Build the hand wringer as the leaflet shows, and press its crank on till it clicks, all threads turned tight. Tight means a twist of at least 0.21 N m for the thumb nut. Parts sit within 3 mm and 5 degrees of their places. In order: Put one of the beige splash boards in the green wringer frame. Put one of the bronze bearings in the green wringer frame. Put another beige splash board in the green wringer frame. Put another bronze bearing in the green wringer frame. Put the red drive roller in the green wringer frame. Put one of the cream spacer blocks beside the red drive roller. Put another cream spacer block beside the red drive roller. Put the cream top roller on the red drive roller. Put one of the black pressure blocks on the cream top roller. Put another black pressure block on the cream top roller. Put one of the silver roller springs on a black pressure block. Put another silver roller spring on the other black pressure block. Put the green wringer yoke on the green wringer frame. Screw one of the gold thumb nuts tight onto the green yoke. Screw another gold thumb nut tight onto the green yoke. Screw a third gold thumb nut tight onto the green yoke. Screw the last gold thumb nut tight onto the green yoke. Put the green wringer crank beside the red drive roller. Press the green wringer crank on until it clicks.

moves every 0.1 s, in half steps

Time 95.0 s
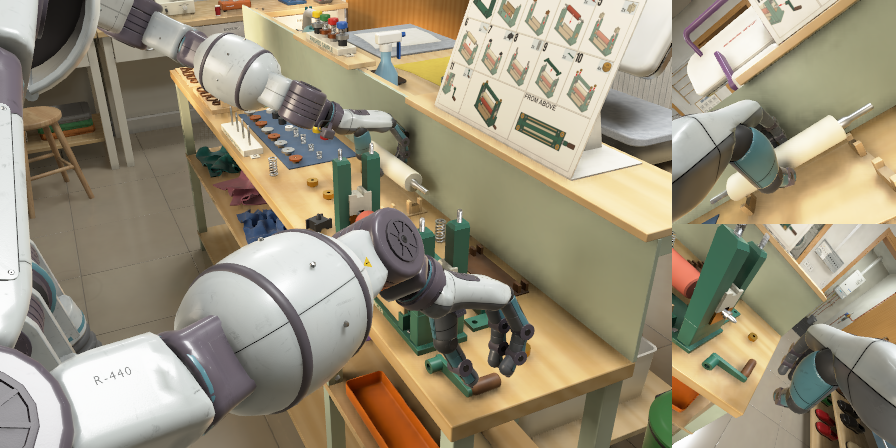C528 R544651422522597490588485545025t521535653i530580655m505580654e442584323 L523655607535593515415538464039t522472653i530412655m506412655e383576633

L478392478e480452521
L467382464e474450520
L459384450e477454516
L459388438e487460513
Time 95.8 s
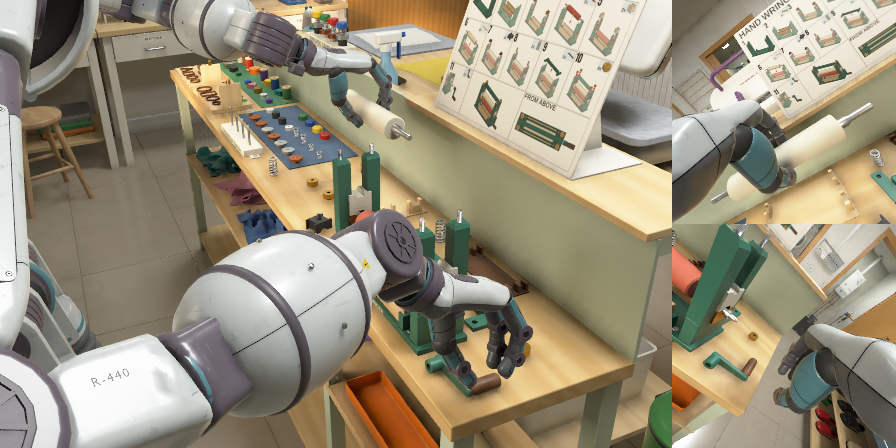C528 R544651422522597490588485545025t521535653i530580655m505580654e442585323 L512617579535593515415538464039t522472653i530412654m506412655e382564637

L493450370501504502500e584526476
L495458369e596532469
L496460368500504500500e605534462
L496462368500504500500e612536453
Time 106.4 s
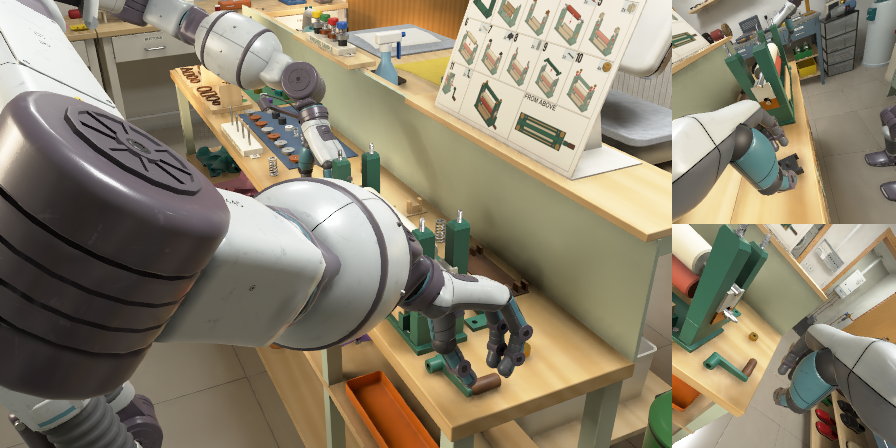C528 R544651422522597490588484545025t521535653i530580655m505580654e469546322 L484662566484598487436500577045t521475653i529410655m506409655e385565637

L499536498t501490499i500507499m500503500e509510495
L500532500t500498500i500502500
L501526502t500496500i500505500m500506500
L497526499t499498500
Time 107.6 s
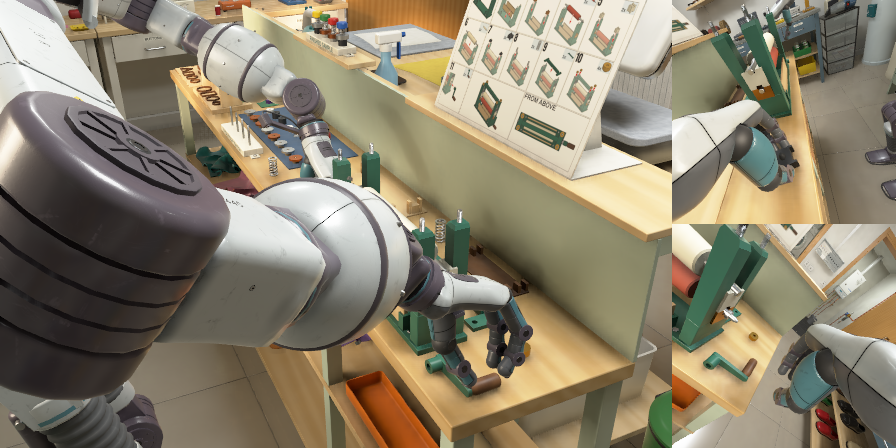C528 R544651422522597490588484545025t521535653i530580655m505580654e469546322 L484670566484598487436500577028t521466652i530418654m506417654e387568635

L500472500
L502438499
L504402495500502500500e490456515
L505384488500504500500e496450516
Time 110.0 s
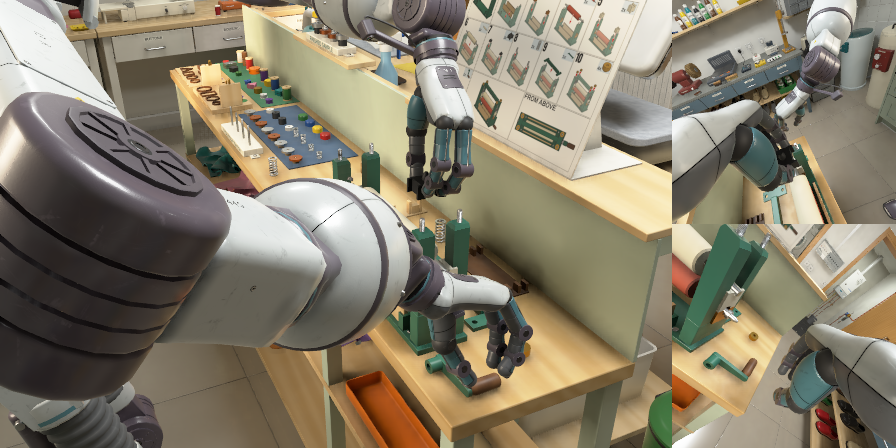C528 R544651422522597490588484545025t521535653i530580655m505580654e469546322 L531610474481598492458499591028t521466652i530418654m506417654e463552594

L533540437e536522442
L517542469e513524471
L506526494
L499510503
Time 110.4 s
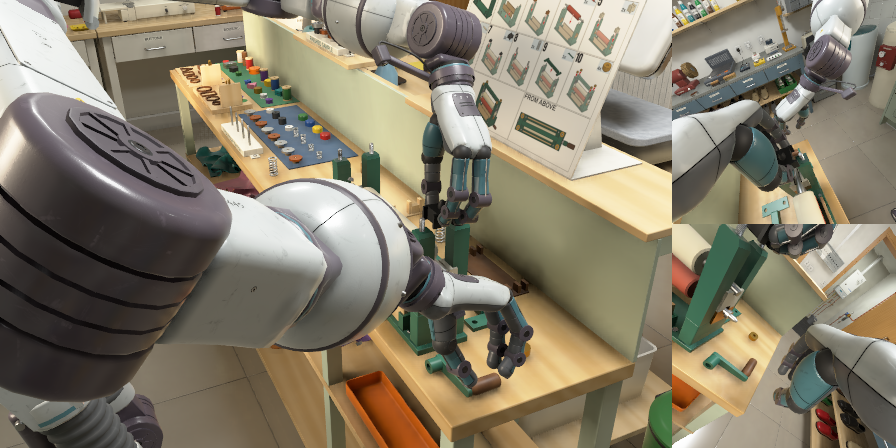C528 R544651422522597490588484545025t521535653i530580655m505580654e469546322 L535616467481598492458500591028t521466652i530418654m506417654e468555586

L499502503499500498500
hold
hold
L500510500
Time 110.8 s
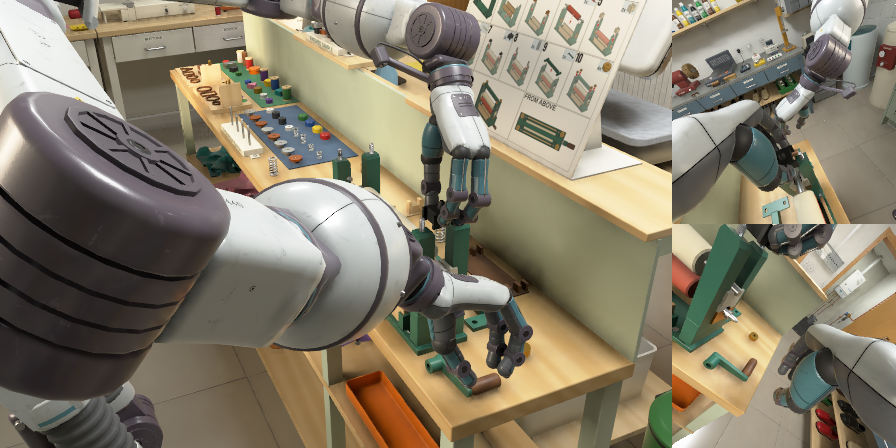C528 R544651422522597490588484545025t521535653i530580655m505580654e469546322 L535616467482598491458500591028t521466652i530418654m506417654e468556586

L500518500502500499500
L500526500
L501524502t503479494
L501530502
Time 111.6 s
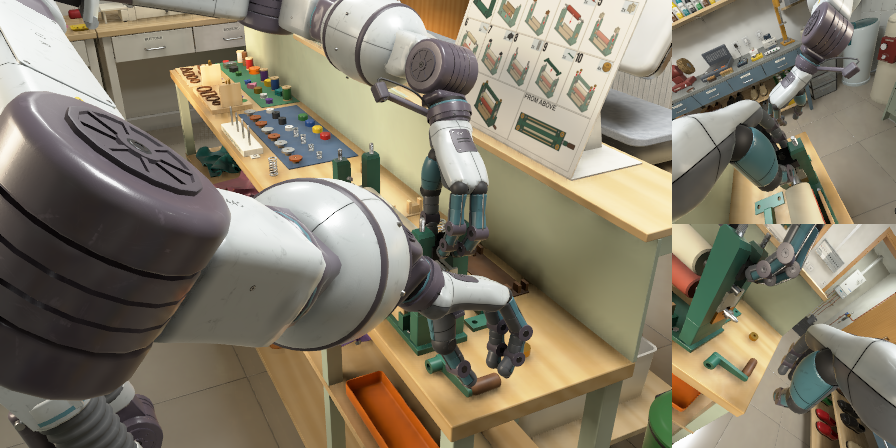C528 R544651422522597490588484545025t521535653i530580655m505580654e469546322 L535629468482598492458500591028t521466652i530418654m506417654e467562584

L500528500
L500512500
hold
L500500500
hold
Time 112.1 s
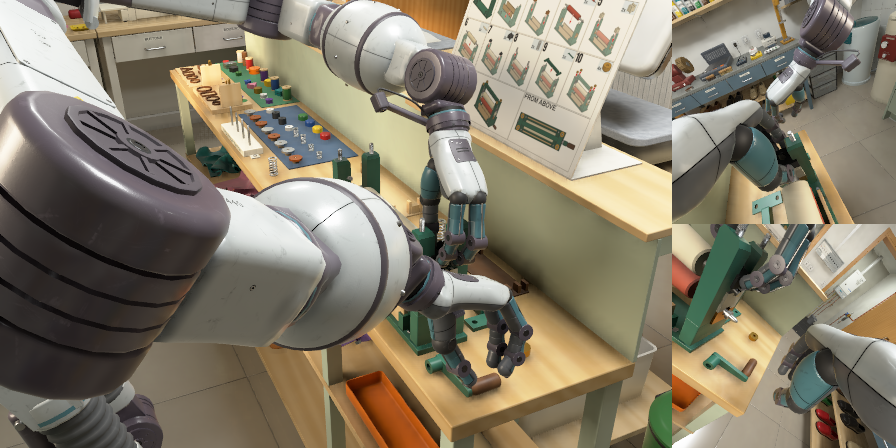C528 R544651422522597490588484545025t521535653i530580655m505580654e469546322 L534633468482598492458500591028t521466652i530418654m506417654e467564584

Lt502484496i500511497m500505498
L502500499t501495499i500504499m500502499
L501500497t500501500i500499500m500499500
L501500495
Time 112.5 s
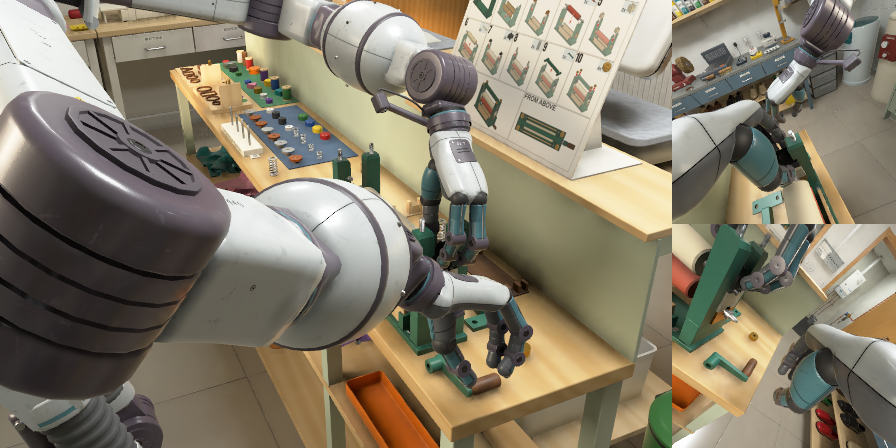C528 R544651422522597490588484545025t521535653i530580655m505580654e469546322 L535633467482598492458500591030t521467653i530417654m506416654e467565584

L501494497i500499500m500499500
L501470497t500500499i500499500m500499500
L502440499i500498500m500498500
L506418503t500504500i500495500m500495500e508452509
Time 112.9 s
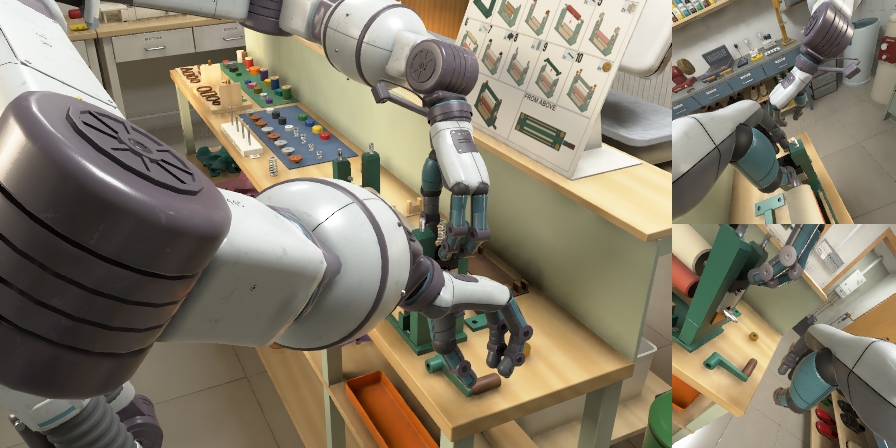C528 R544651422522597490588484545025t521535653i530580655m505580654e469546322 L535627467482598492458500591033t521468652i530416654m506415654e468562584

L512414512500498500500t500507501i500494500m500494500e505448513
L528412537500496496500i500495500e498448524
L539422567500494493500i500497500
L525450601500490493500
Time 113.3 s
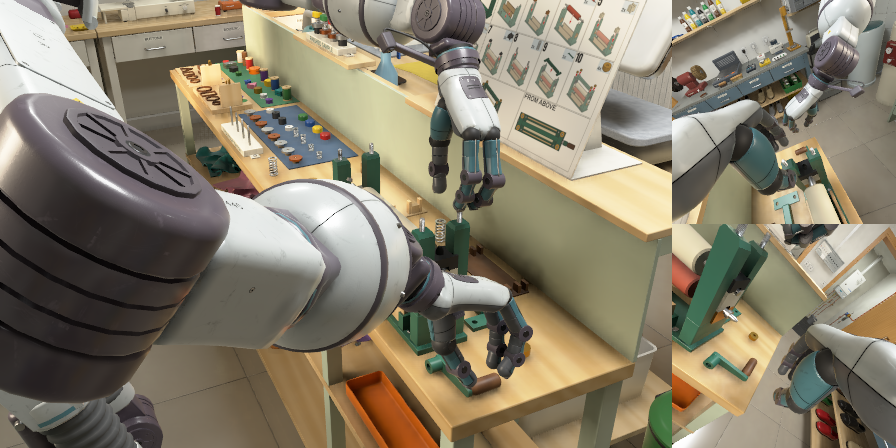C528 R544651422522597490588484545025t521535653i530580655m505580654e469546322 L540610474486599492456501590045t521475653i530409654m506409654e467552589

L500480623501488495500e440486584
L478506633501488495500e423496594
L471514633500488493500e416502594
L467520629500490496500e410506588
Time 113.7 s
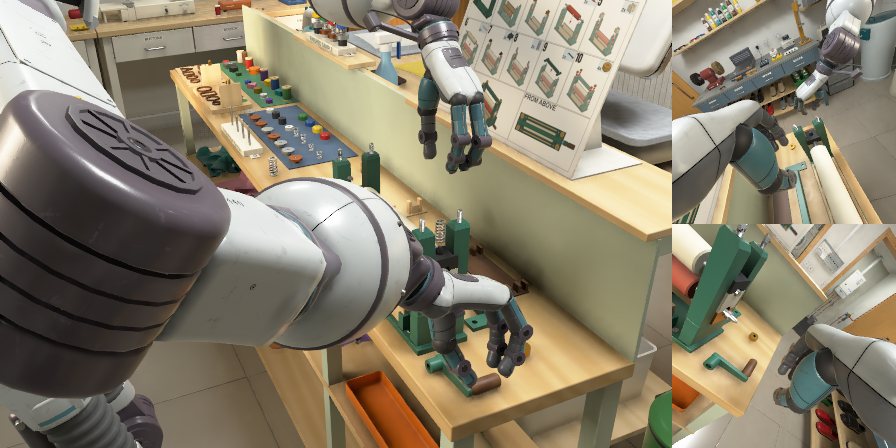C528 R544651422522597490588484545025t521535653i530580655m505580654e469546322 L538608500491599491449503586046t521475653i530409654m506409654e452550607

L465524627500490496500e408508580
L468520628501490495500e404504573
L467522629501488495500e402504567
L465524627501488495500e402504562
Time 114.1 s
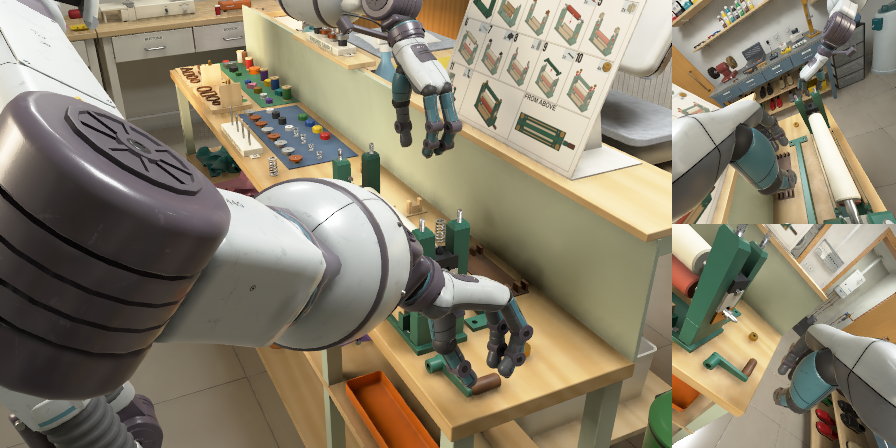C528 R544651422522597490588484545025t521535653i530580655m505580654e469546322 L531613526496600491443505582046t521475653i530409654m506409654e432551623

L464524628501488495500e402504555
L463532623501490495500e403506548
L460542618501492495500e405510540
L454570596501496495500e413522530
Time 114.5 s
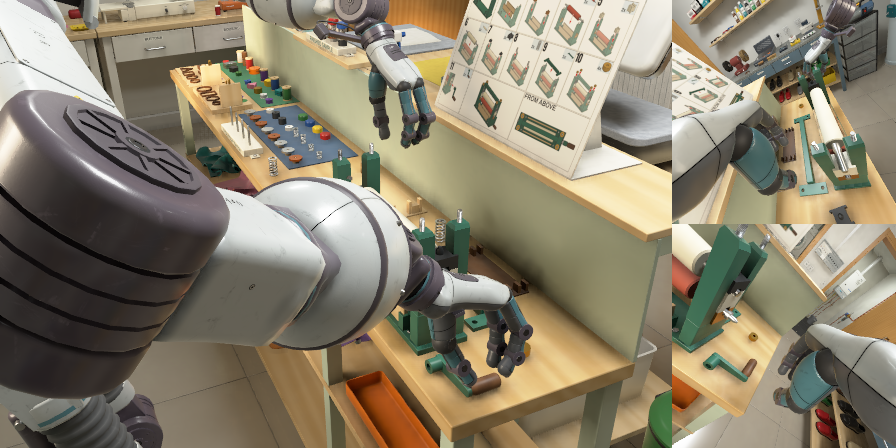C528 R544651422522597490588484545025t521535653i530580655m505580654e469546322 L523619551501600492437507577046t521475653i530409654m506409654e412553633

L449590572501500495500e425532518
L449610535501504495500e446540506
L453618507501508495500e466544497
L459620489501510497500e482548492
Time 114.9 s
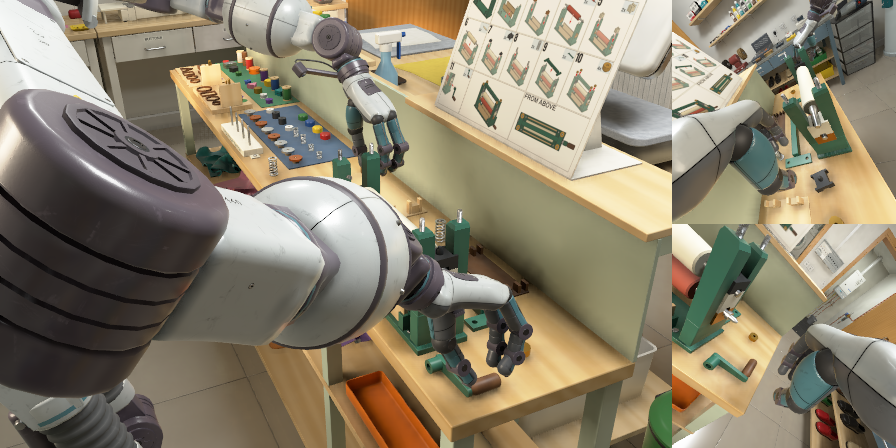C528 R544651422522597490588484545025t521535653i530580655m505580654e469546322 L513640560505600492439509579046t521475653i530409654m506409654e399561635

L466610485501508497500e489546490
L478586490501506497500
L488558495
L497528499
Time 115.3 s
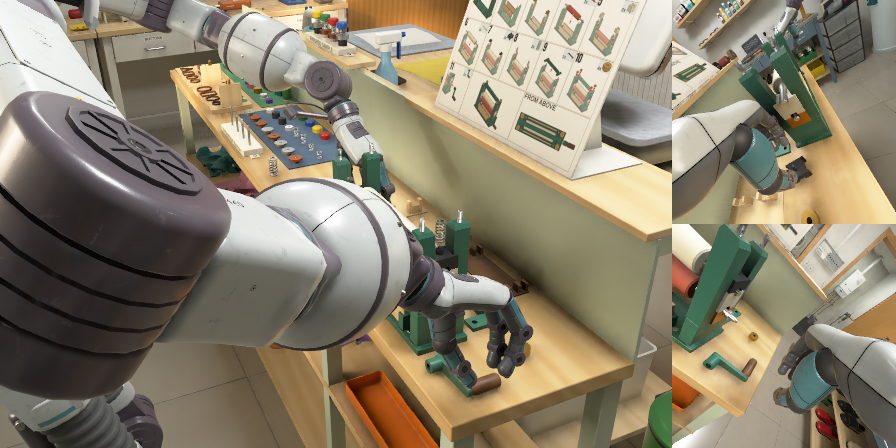C528 R544651422522597490588484545025t521535653i530580655m505580654e469546322 L508658558506599492443510581046t521475653i530409654m506409654e398569633

hold
L500500500
hold
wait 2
L500516500t500498500i500502500m500502500
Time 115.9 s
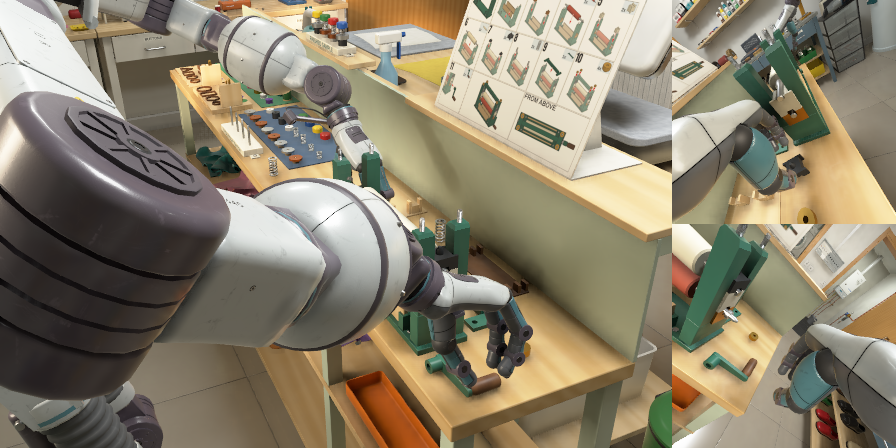C528 R544651422522597490588484545025t521535653i530580655m505580654e469546322 L507660558506599492443510581046t521475653i530409654m506409654e398569632

L500532500t501494499i500503500m500501500
L499542498t500498500i500501500
L502536499t500498500i500501500
L503530501t500492499i500505499m500503500
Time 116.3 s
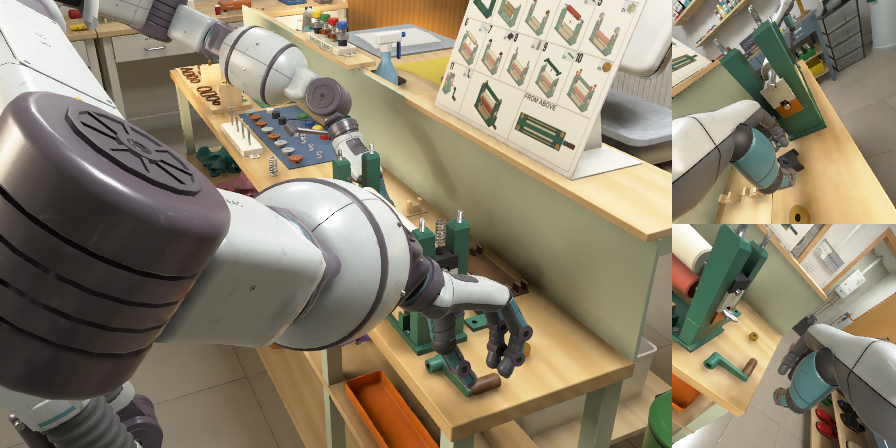C528 R544651422522597490588484545025t521535653i530580655m505580654e469546322 L507667558506599492443510581041t522472653i530411654m506410654e399573631

L500526500t500499500i500502500m500502500e505508497
L498518501t500498501i500503501m500504501e503502498
Li500502501m500504501
Lt500501500i500501500m501500500
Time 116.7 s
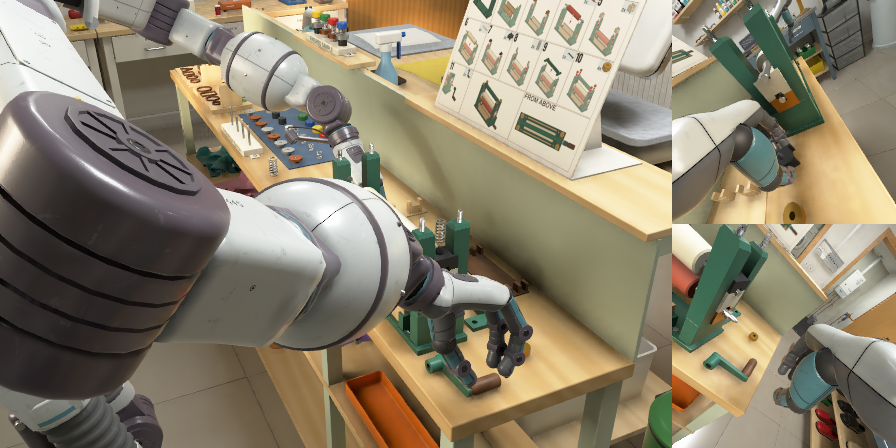C528 R544651422522597490588484545025t521535653i530580655m505580654e469546322 L507670558507599492443510581034t522469653i530415655m506414655e399574630

Lt500491498i500507498m500504499
Lt501482496i500512497m500506498
Lt502476494i500516496m500509498
hold
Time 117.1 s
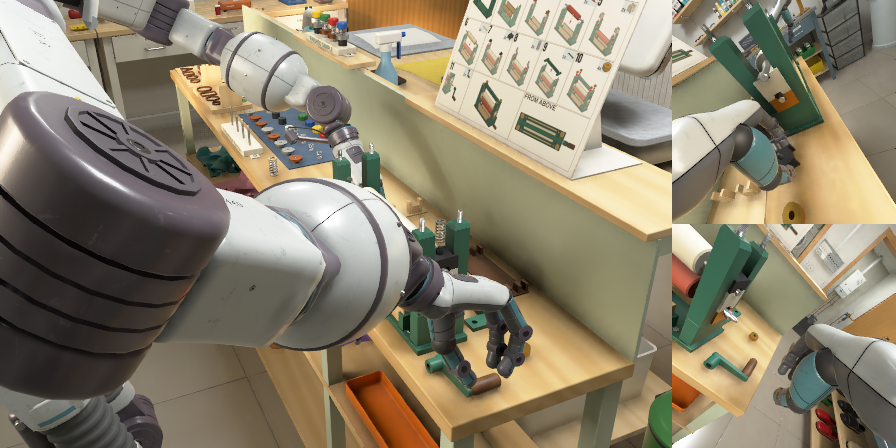C528 R544651422522597490588484545025t521535653i530580655m505580654e469546322 L507670558506600492443510581028t521466653i530417654m506416654e399574630

hold
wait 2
Rt500495501i500507502m500496497
Rt499481503i497523503m501482483
Rt500465502i494535501m502473460
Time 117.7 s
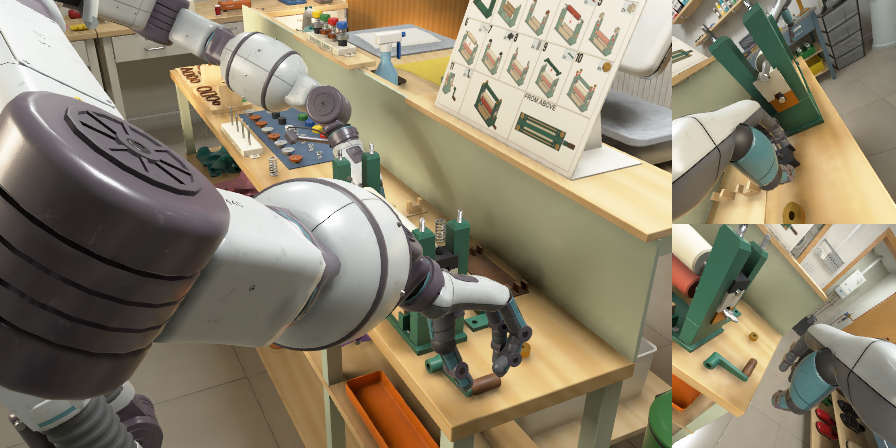C528 R544651422522597490588484545038t521524655i528596658m506568643e469546322 L507670558506599492443510581028t521466653i530418654m506416654e399574630

Rt500460498i493536497m503479452
Rt501469496i495527495m502492463
Rm501499482
Rm500500493
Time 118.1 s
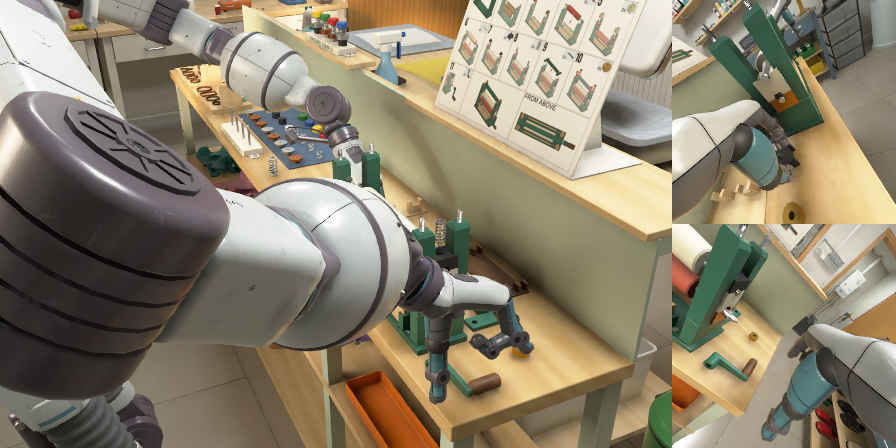C528 R544651422522597490588484545083t522487652i522629653m509553598e469546322 L507670558506600492443510581028t521466653i530418654m506416654e399574630

Rm500501495
Rm500502496
R501498506500498500500t499507501i499491502m500501497 L500492500
R505490520499490498500t499511502i499488502 L500468500
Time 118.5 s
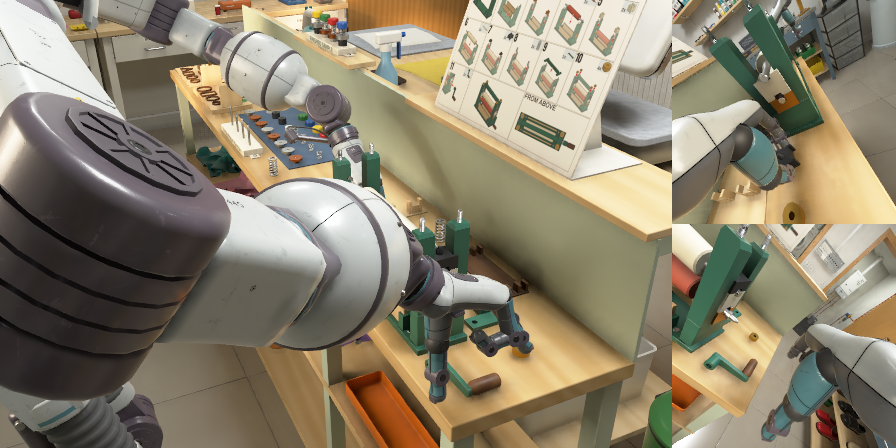C528 R544651423522597490587484546079t521490653i521624654m509554593e469547322 L507669558506600492443510581028t521466653i530418654m506416654e399574630

R510480541499480498500t500512501i500486501 L501438502
R515468561496468498500t500511500i500489500 L498408504
R517462576496460498500t500510500i500490500 L496390505e484444524
R519458584495456496500t500510500i500490500 L494378506e484438524
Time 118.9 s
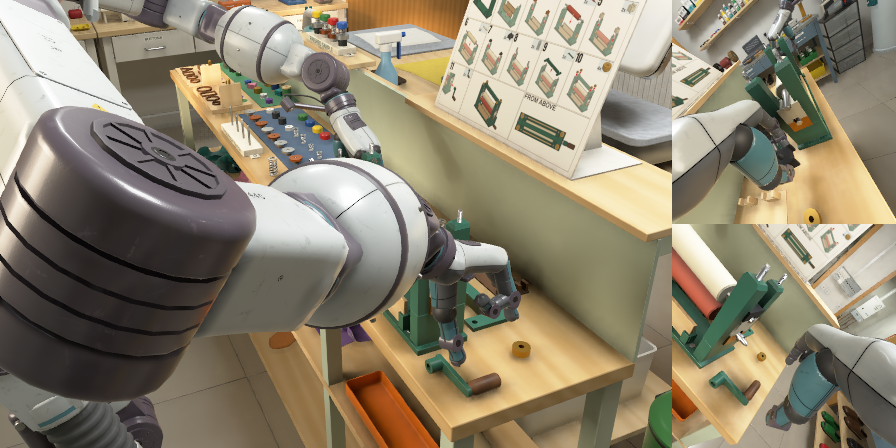C528 R547644436526596493574485565057t521504653i521609655m509554593e472549324 L507650559507599492443510581028t521466653i530418654m506416654e396566634

R522458585495456496500t500510500i500489500 L495376503e484442521
R522458585495456496500t500511500i500489500 L493374500e485448518
R521458583496456498500t500510500i500489500 L492376491499502503500e489450513
R520460586496456498500t500510500i501489500 L491378477501506502500e499454510
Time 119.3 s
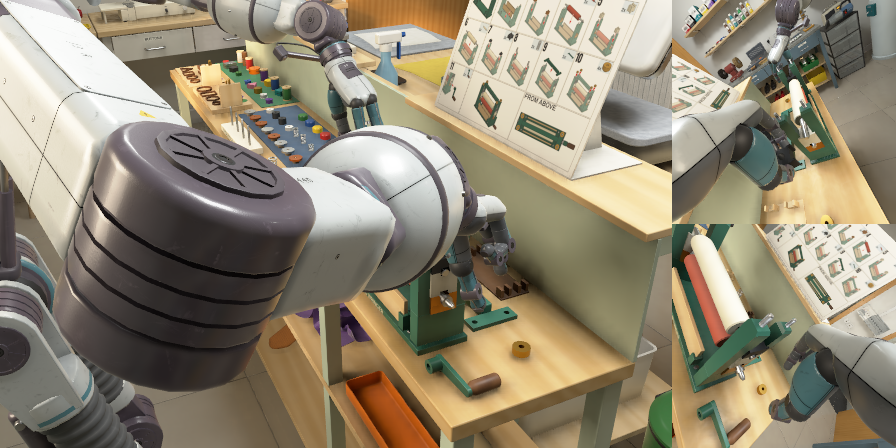C528 R551636453530595498550486585037t521517653i522595655m509554593e480553330 L505625558506600492443510582028t521466653i530418654m506416654e393555638

R520462586495456496500t500509500i501489500 L490386455500508500500t503477493i499514496e512460505
R518474587496458498500t500509500i500495500 L485414427499512503500e531474498
R520474590496460498500t500505500 L490440411499516503500e549486490
R521478592496462498500t500507498i501490498m500500498 L500484414500520500500e562504482
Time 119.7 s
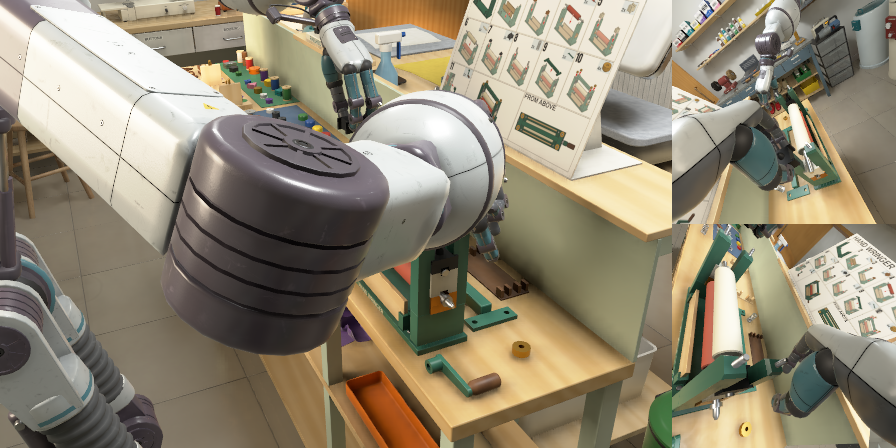C528 R555630472532595504523488597024t521526653i522588655m509554593e491555340 L503608543505600492451509587028t521465653i530418654m506416654e398549638

R520488593496464498500t500500499i500498500m500501500 L507526433500520500500e556520481
R518496594496466498500t500502500m500500501 L508546465
R517496597495468496500t500505500i500497500m500500501 L506536490
R512506595495472496500t500498501i500501500 L500522500500502500500
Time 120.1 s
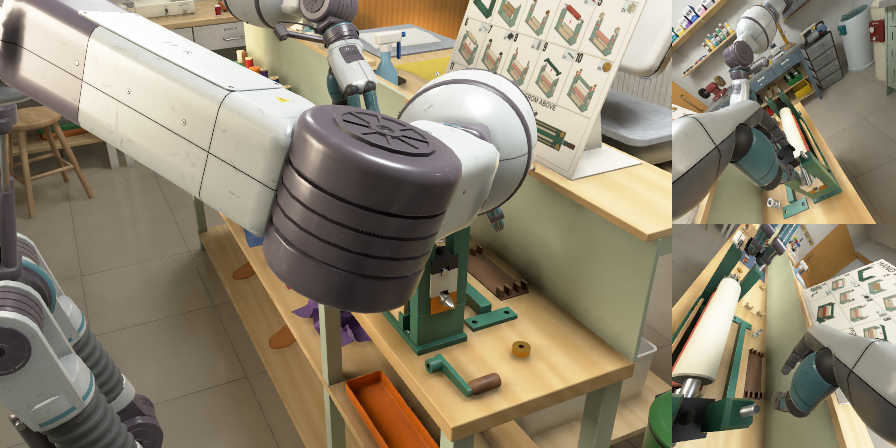C528 R559629491532594508499492600018t521531653i523583654m509554593e504559355 L504616536505600492458509590028t521465653i530418654m506416654e406552635

R509512594496474498500t500500501 L497508499
R508516593498474497500t500500501
R505522592498474497500t500502500e543518586
R500528591496474498500e539518586
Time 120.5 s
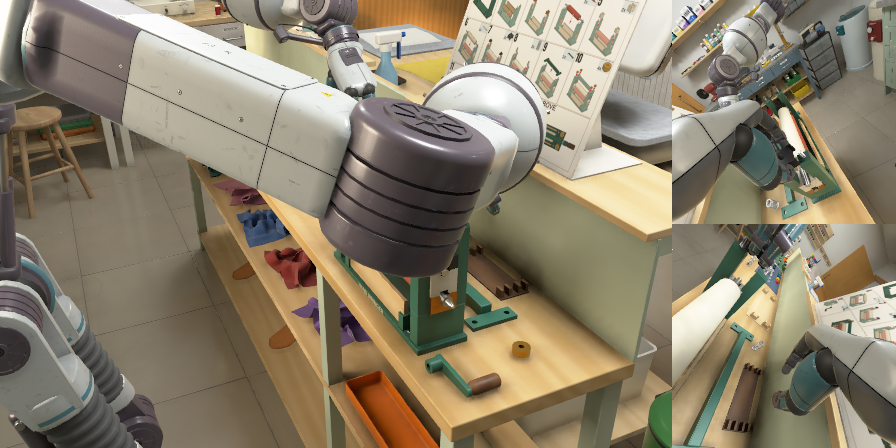C528 R560633510532594512481494598019t521530654i523585655m509554593e513563372 L504616536505600492458509590028t521465653i530418654m506416654e407553634

R493530590496474498500e534520586
R484534588496474498500e526526584
R478538585498476497500e521528583
R470542580498476497500e516528579
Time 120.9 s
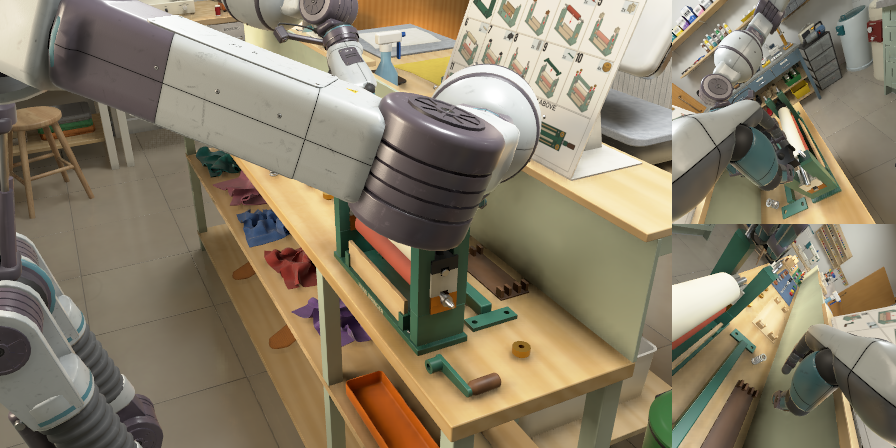C528 R557640529531594516463497593019t521530653i523585655m509554593e519568390 L504616536505600492458509590028t521465653i530418654m506416654e406553634

R466548576498476497500e512530576
R464550572496476498500e508530577
R465546567496478498500e503530572
R471546554499482498500e500528560
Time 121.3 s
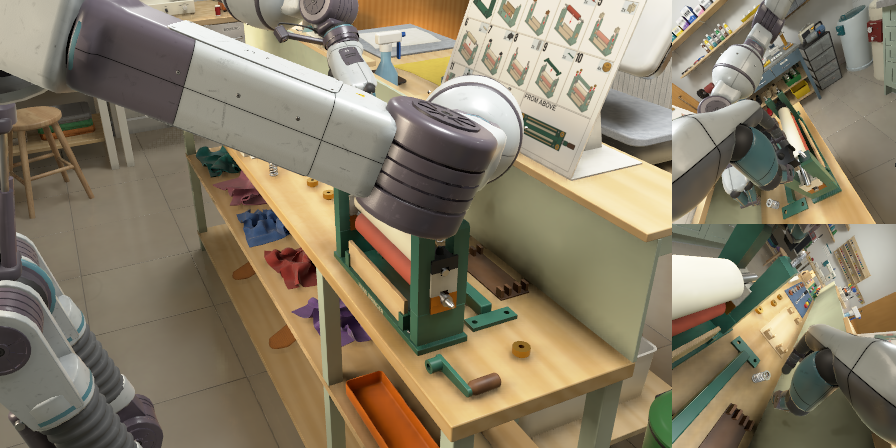C528 R549650543529594518448500586019t521530653i523585655m509554593e521574406 L504616536505600492458509590028t521465653i530418654m506416654e406553634

R478548538499488498500
R489538520
R496524509
R500514500500500500500 L500500500
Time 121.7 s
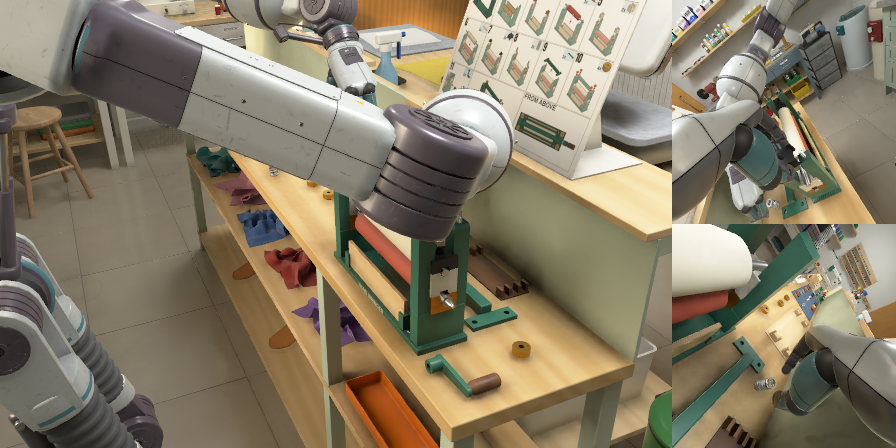C528 R547657547529594519445500584019t521530653i523585655m509554593e520578412 L504616536505600492458509590028t521465653i530418654m506416654e406553635

hold
hold
hold
Re503494501
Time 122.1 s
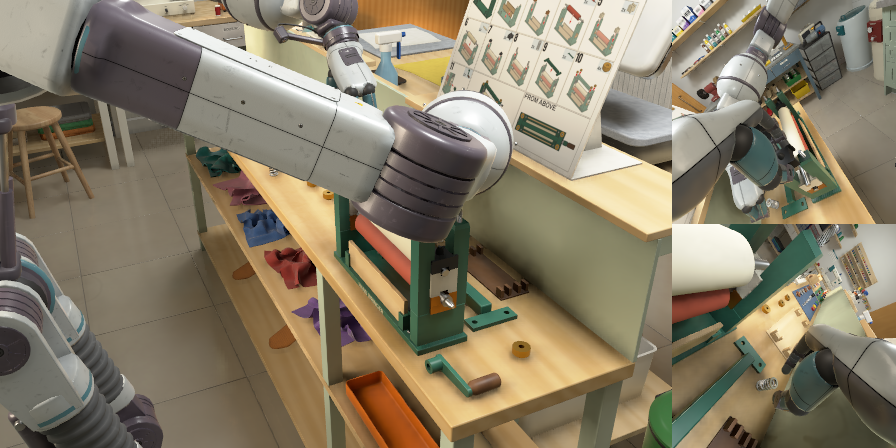C528 R547657547529594519445500583019t521530653i523585655m509554593e520579412 L504616536505600492458509590028t521465653i530418654m506416654e406553634

Re511472503
Re520450507
Re522440510
R499502498e521442513
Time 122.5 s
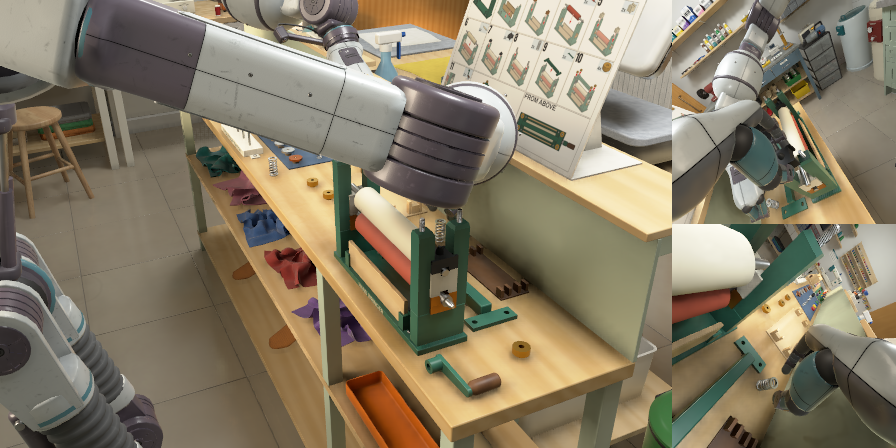C528 R547657547529594519445500583019t521530653i523585655m509554593e523570414 L504616536505600492458509590028t521465653i530418654m506416654e406553634

Re521442516
Re520442518
Re517444520
Re513446522
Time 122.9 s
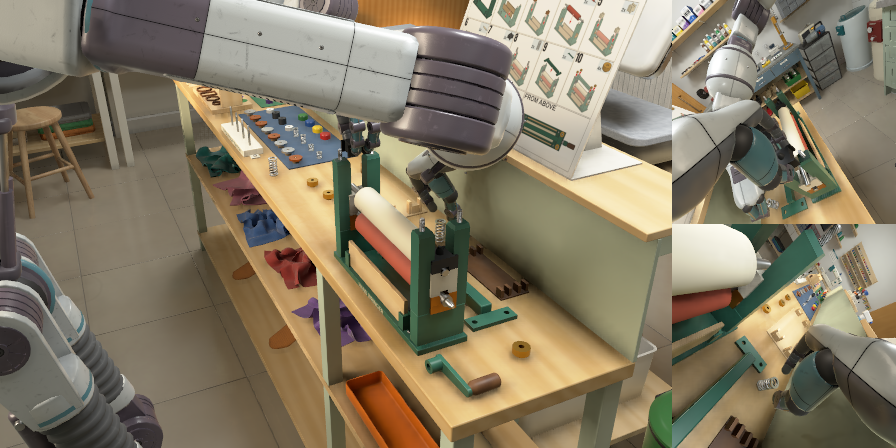C528 R547657547529594519445500583019t521530653i523585655m509554593e527559417 L504616536505600492458509590028t521465653i530418654m506416654e406553634

Re509456520
hold
hold
hold
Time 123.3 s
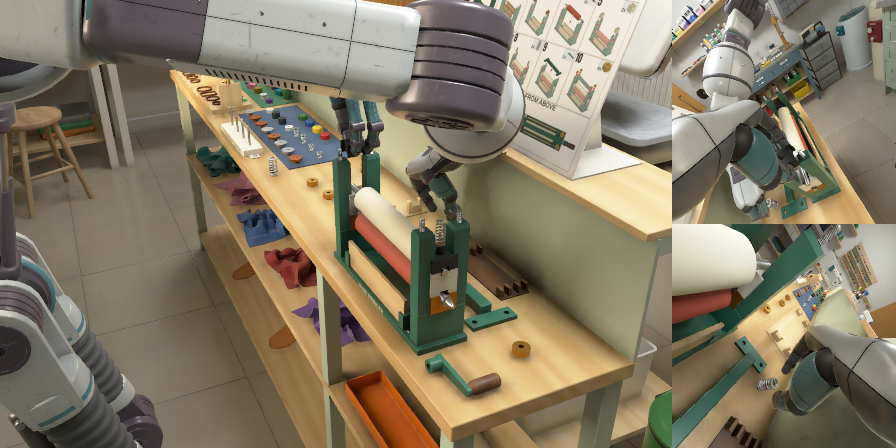C528 R547657547529594519445500583019t521530653i523585655m509554593e528553420 L504616536505600492458509590028t521465653i530418654m506416654e406553634

hold
R500500500
R500504500 L500502500
R498516501500498500500 L500512500
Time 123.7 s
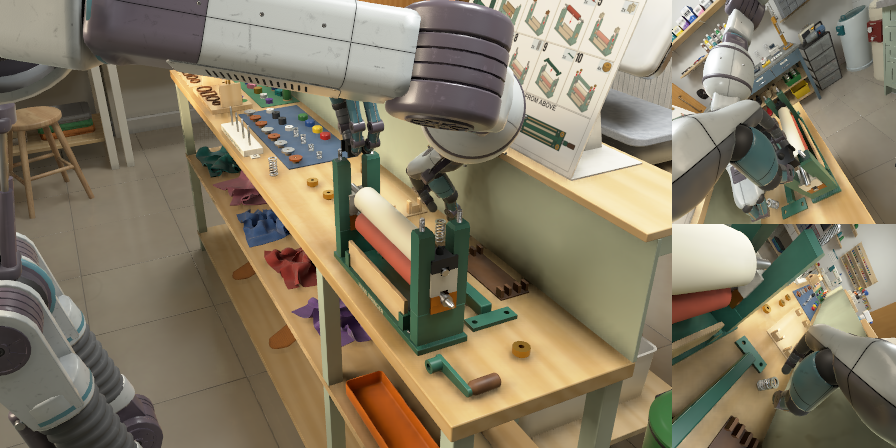C528 R547658547529594519445500583019t521530653i523585655m509554593e528553420 L504616536505600492458509590028t521465653i530418654m506416654e406553634

R498526501t500502500i500498500e498516508 L500522500502500499500
R497530499t500504499i500497499 L500528500
R500524500t500501500i500501500 L500528500
R498522501t500503500i500498500 L501534502
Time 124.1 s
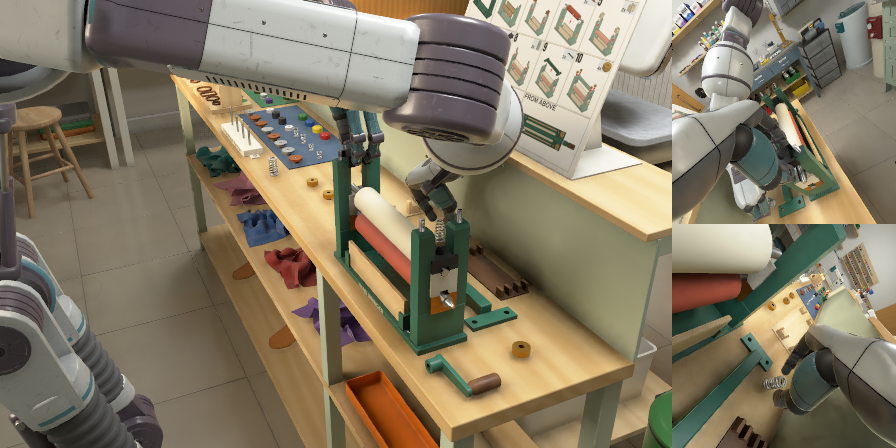C528 R547663547529594519444500583016t521533653i523584654m509554593e528557421 L504622536505600493458508591028t521465653i530418654m506416654e406555634

R498520501t500503500i501495501 L500544500
R500510500t500504500i501492500 L500550500e502518496
Rt500504500i500496500 L500552500e502518496
Rt500504500i500497500 L500542500e501514495
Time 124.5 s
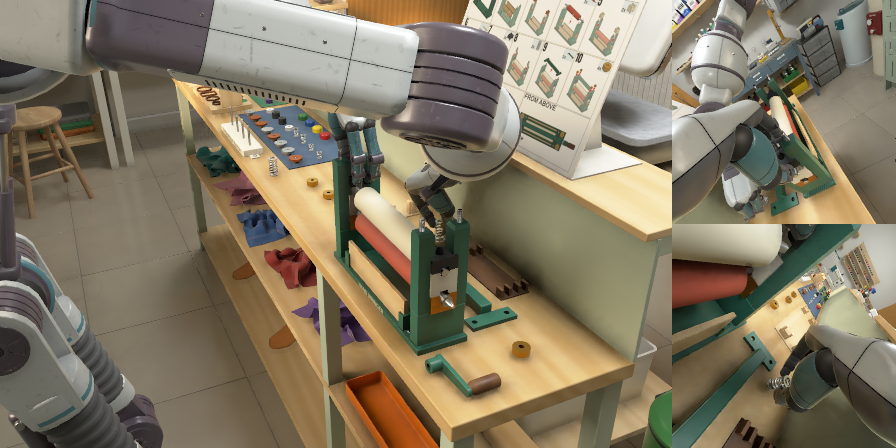C528 R546665547529594519444500583009t522537653i523578655m509554593e527559421 L504632537505600493458508591028t521465653i530418654m506416654e407559633

Rt500501500i500501500 L500526500
Rt500505499i501493499m500500499
Rt501514496i502484495m500500496
Rt502522493i504477492 L500502500
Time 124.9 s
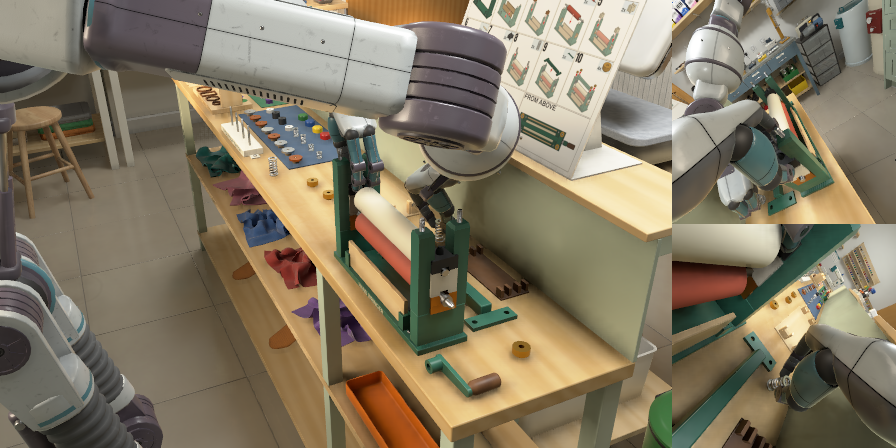C528 R546665547529594519444500583005t521540653i524575654m509554590e527559421 L504635537505600493458508591028t521465653i530418654m506416654e407561632

Rm500500496 Lt502478493m500508497
Rm500500496
Rt503520494i503481494m500500496
R500482500t503518494i502482494m500500496
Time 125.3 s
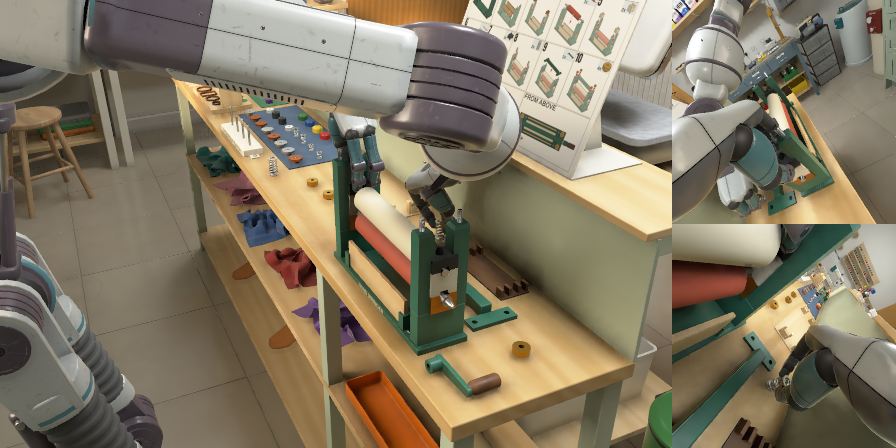C528 R546665547529594519444500583004t521540653i525574655m509554585e527559421 L504635537505600493458508591028t521466653i530418654m506417654e407561632

R499452498t503517495i502483495m500500496e508462490
R498418489t503514496i501486495m500500496e514434476
R490396476t502511497i501489496m500500496e512418461 L500500500
R486386464t502507498i501492497m500501497e508414447
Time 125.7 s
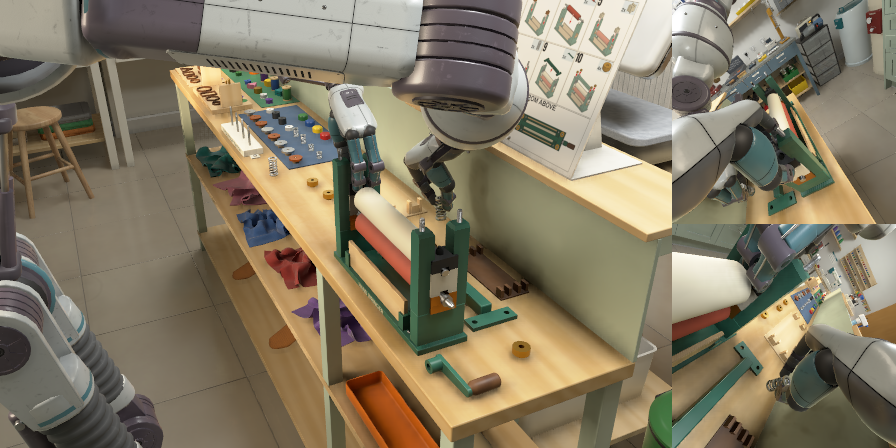C528 R545648544529594519444500583004t521540653i524575654m509554580e529547417 L504635537505600493458509591028t521466653i530418654m506417654e407561633

R487378459500502500500t502505499i501495499m500501498e502412441 Lt501480495i500512497m501507498
R484382449t502506498i501494498e494420431 Lt501491498i500506499m500503499
R481388439t502510497i501490497e487426422 L499500503t500501500i499500500m499500500
R477400425i501490497e479440408 Li500499500m500499500
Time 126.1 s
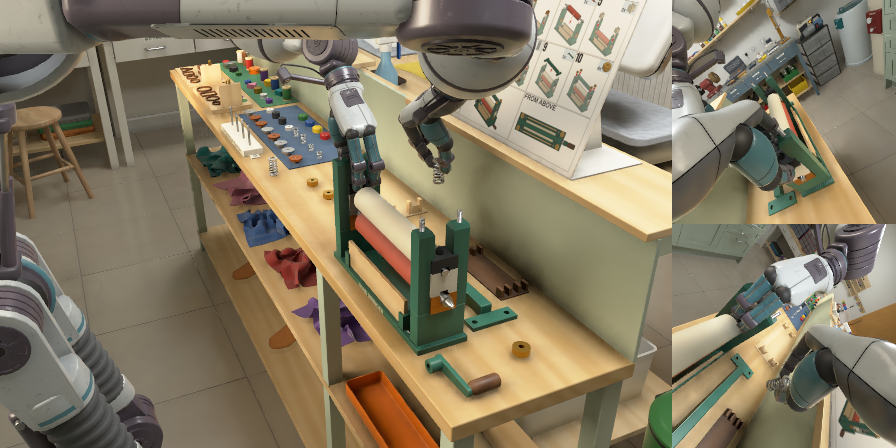C528 R542624533530593520445500584005t522540652i524575654m509555579e528530403 L504634537505600493458509591031t521467653i529416655m505415654e407561632

R472414410499498503500t502513496i502487496e472456396 L498500504
R470432394499496503500t502517495i502484494e464472384 L498482504t500501500i500500499m500499500
R470444385499494503500e454484378 L499456503t500502500i500499500m500499500
R467460380499492503500i503483494e446496376 L501434502t500504500i500497500m500497499
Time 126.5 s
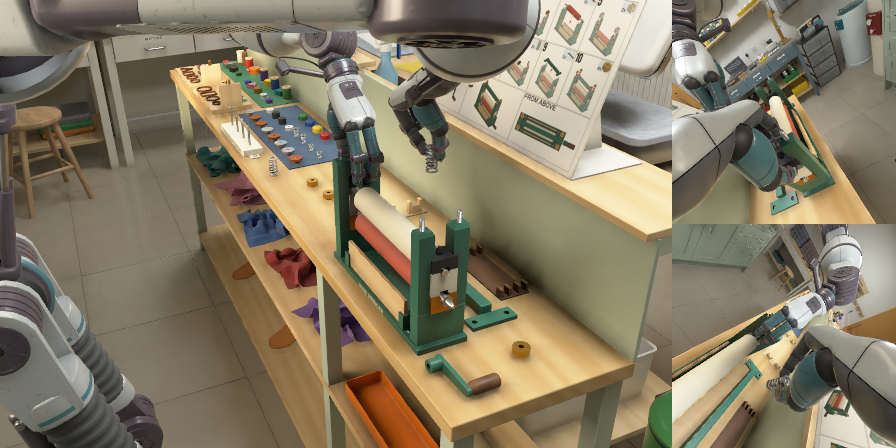C528 R536611511529593521443500582005t522540652i524574654m509555579e521523380 L504629537505600493458509591035t521468653i530414655m505413655e406559633

R468466378501492502500t503519494i503481494e437502377 L501422502i500497500m500497499
R468476375t503521493i503480493e429508379 L497434499t500503500
R474478374t503520494i503481493e421510382 L499448498t500502500i500499500m500500501
R491486373499510503500t503518495i503482494e413510387 L502466499
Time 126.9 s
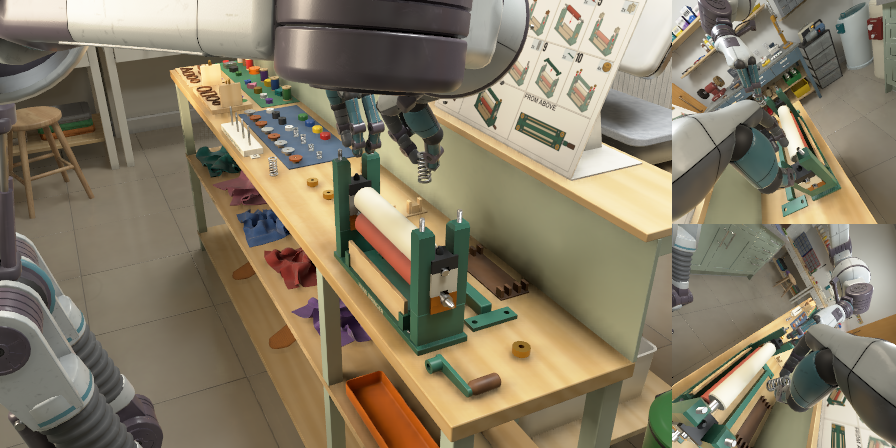C528 R530605486529593522441499581004t522540652i524574654m509555579e507524354 L504616537506600493458509590040t521472653i530411654m506411654e406553635

R505504374498524504500t503516496i503484495e410514395 Lm500501500
R520526396499530503500t502514496i502486495e425518419
R525556428499530503500t502512497i502488496e451522452 Lt501501500
R521564460498522501500t502509498i501491498e480518482 L501498502
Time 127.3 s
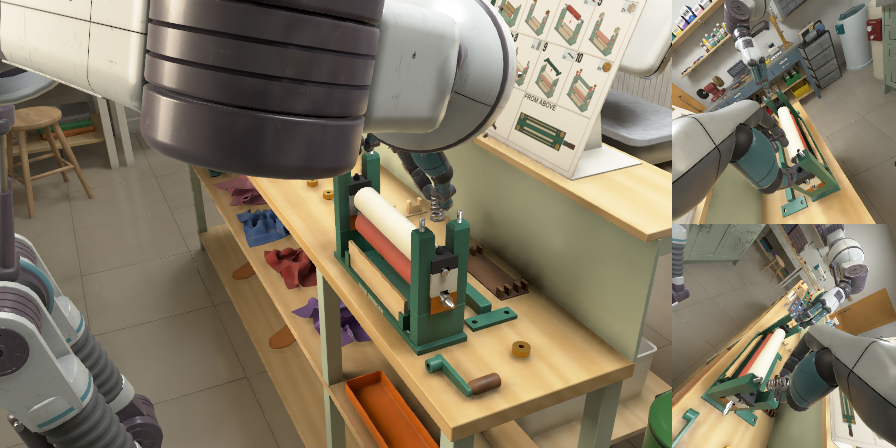C528 R534612467531594516458498591005t522540653i524575654m509555579e492528337 L504615537505600493458508590041t521472653i530411655m506411654e406553635

R512554486t502507498i501493498e498508497
R502540496t502506498i501494498
Rt501504499i501495499
Ri500496499m500500501
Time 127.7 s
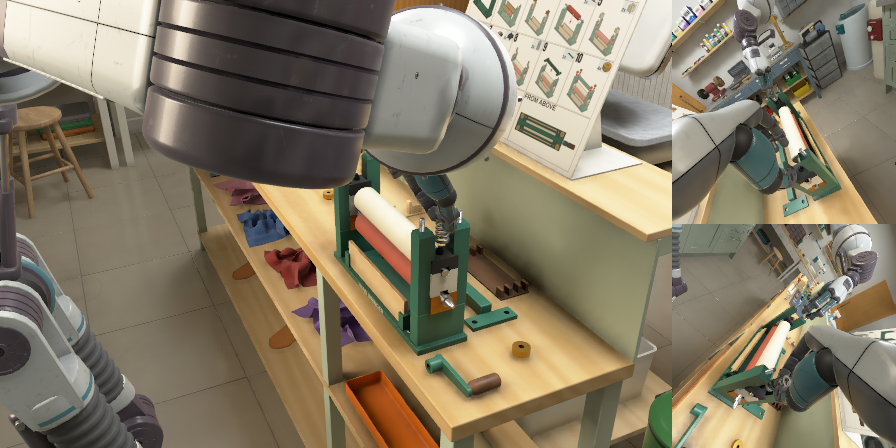C528 R535619466531594515460498592006t522539653i524575655m509555579e492529337 L504615537505600493458508591041t522473653i530411655m506411654e406552635

Rt501508498i501492498
Rt501509498i501491497
hold
Rt500508498i501493498m500500499
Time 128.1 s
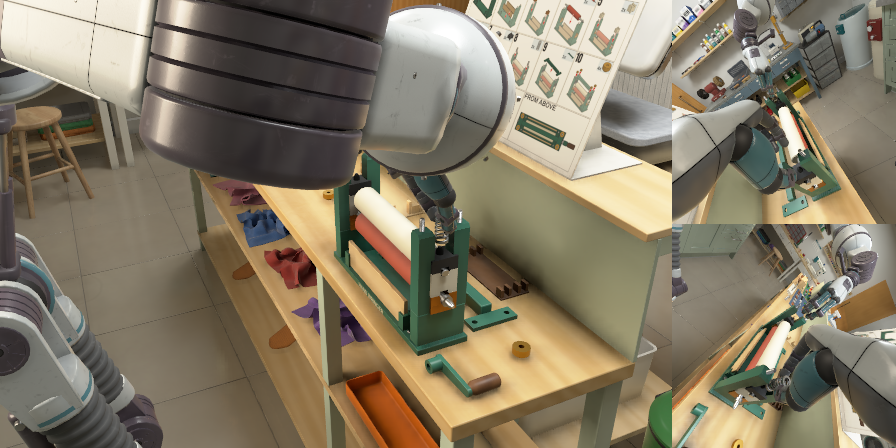C528 R535619466531594515460499592006t522539653i524575655m509555580e492529337 L504616537505600493458508591041t522473653i530411655m506411654e406553635

R503500501i501492498
R501500502t501509498
hold
Rt501507498i501493498
Rt501505499i501494498
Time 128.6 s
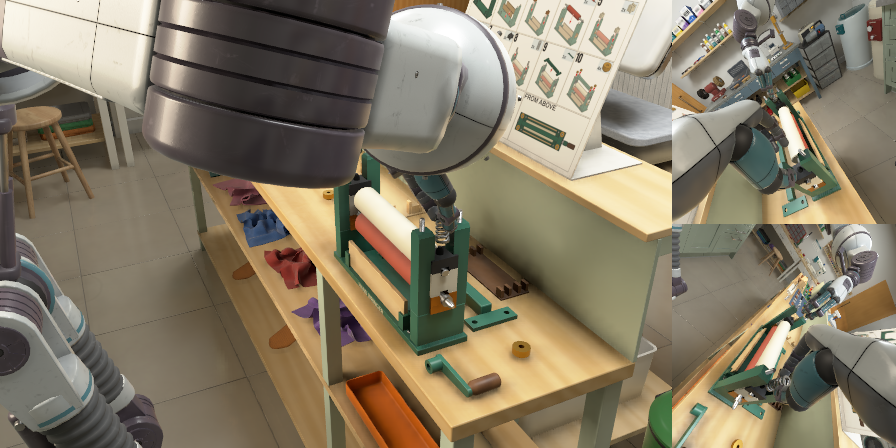C528 R535619466531594515460499592006t522539653i524575655m509555579e493529337 L504616537505600493458508591041t522473653i530411655m506411654e406553635

R500502500t501503499i501496499m500500501
R498510501503502501500m500500502
R497518499504502502500t501506499i501495499m500500503
R497520499t501508498i501493498m500500501
